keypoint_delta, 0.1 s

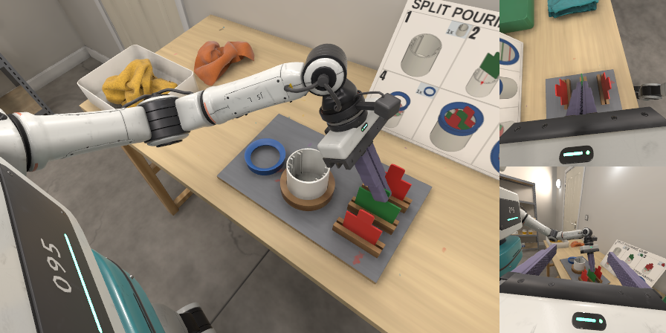R 173 261 -14, -31 7 95, 95 -1 32, 128. L 181 510 291, 41 85 -34, -64 0 -77, 2. Base. Camera 1424, -10 80 59, 99 12 0

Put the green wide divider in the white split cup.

L500495500503501503497501497 B500500500
